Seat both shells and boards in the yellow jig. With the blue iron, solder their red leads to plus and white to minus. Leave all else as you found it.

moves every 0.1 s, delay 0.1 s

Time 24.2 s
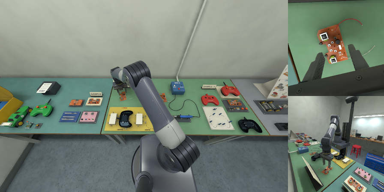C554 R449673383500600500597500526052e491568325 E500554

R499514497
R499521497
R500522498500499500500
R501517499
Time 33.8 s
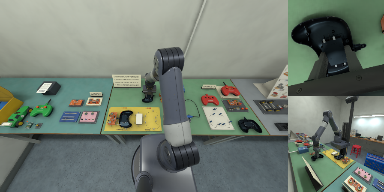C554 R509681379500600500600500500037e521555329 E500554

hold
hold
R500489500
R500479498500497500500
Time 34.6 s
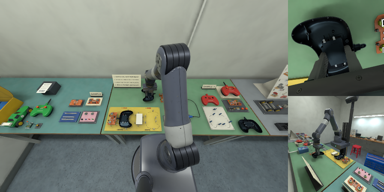C554 R509670376500600500598500520037e522547322 E500554

R501493477500464500500
R501495476499463501500
R501496477499463501500
R501498477500463500500
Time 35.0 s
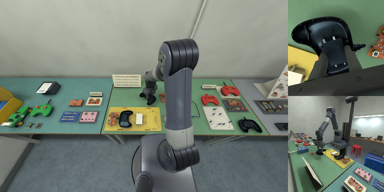C554 R509666366500600500573500568037e523542315 E500554

R501499476500463500500
R501499476500463500500
R501499477500463500500
R501499477500463500500
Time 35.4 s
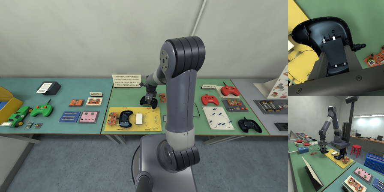C554 R509666356500600500526500597037e523538309 E500554

R501500477499463500500
R501500477499463501500
R502500476500462501500
R501499477500463500500
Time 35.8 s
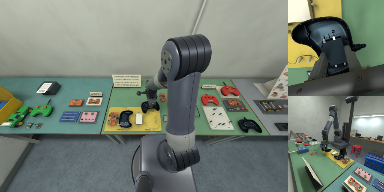C554 R510666346500600500471500596037e523535304 E500554

R501499477500463500500
R501499477500463500500
R502500476500463501500
R501500477499463501500
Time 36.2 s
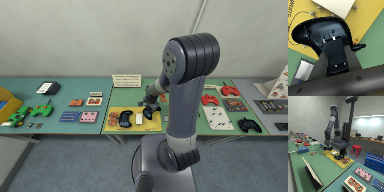C554 R510666336500600500425500566037e523532299 E500554

R501501477499462500500
R501503478500464500500
R501506483500473500500
R501507489500483500500
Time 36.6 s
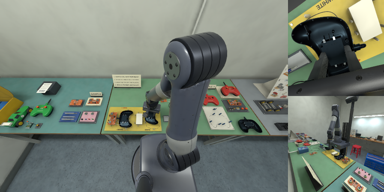C554 R510667326500600500401500516037e523531295 E500554

R501505495500492500500
hold
hold
hold
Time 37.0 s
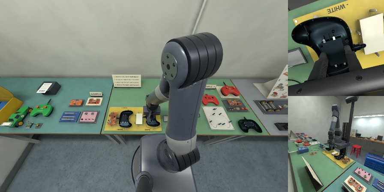C554 R510669323500600500400500500037e522531296 E500554

hold
hold
R500500501
hold
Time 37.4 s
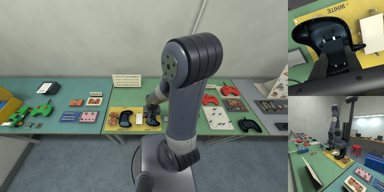C554 R510669324500600500400500500037e522531296 E500554

hold
hold
R501506501501500501500
R502512501
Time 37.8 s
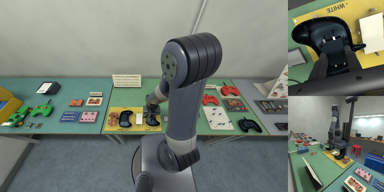C554 R510669324500600500400500500037e522531296 E500554

R502517501
R501519500
R501517500
R501511499
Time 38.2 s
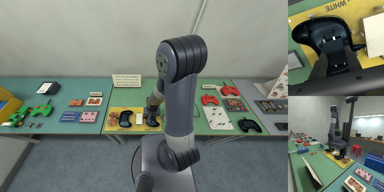C554 R511676324500600501400500500037e519536304 E500554

R501505499501500501500
hold
R500500500
R500500500500500500500
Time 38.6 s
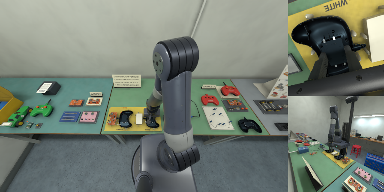C554 R511679324499600501400499500037e518538308 E500554

hold
hold
hold
hold
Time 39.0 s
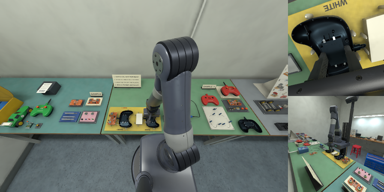C554 R511679324499600501400499500037e518538307 E500554

hold
hold
R501500500500500500510
R501500500500500500505
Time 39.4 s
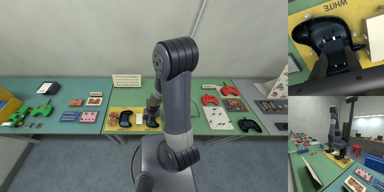C554 R511679324499600501400499500037e518538307 E500554

hold
hold
hold
R500499499
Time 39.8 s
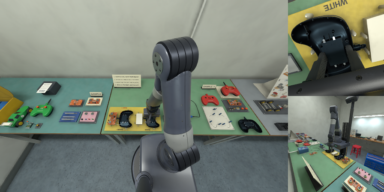C554 R511679325499600501400499500042e518538308 E500554

hold
hold
R501491500
R502482501500503500500
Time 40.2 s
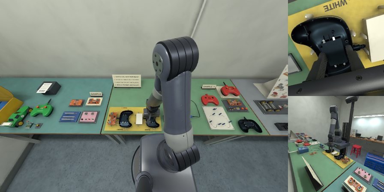C554 R511679324499600501400499500042e518538307 E500554

R506476508500514500500
R511476516500526500510
R513482520500533500500
R513489521500535500500
